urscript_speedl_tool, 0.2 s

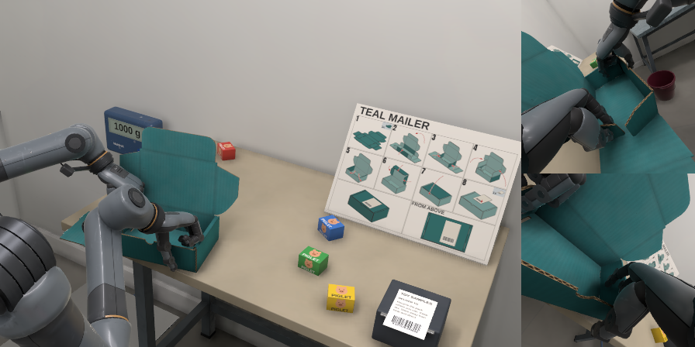R -130 766 1026, 31 95 -3, 57 -16 80, 47, tips 17 3 123, 27 89 125, 6 44 75, -13 40 67. L -285 763 1150, 4 100 -7, -98 5 17, 0, tips 11 -38 122, 24 -48 124, 6 -45 63, -14 -43 56. Base. Camera 801, 2 48 88, 100 -5 0

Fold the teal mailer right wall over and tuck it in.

speedl(in_tool([-0.020, 0.003, 0.007, 0.03, -0.36, 0.06]), a=5) # right
rq_move(131) # right
set_thumb([0.000, 0.000, 0.000]) # right
set_index([0.000, 0.000, 0.000]) # right
set_middle([0.000, 0.000, 0.000]) # right
set_ring([0.000, 0.000, 0.000]) # right
speedl(in_tool([0.000, 0.000, 0.000, 0.00, 0.00, 0.00]), a=5) # left
rq_move(255) # left
set_thumb([0.000, 0.000, 0.000]) # left
set_index([0.000, 0.000, 0.000]) # left
set_middle([0.000, 0.000, 0.000]) # left
set_ring([0.000, 0.000, 0.000]) # left
set_base([0.000, 0.000, 0.00])
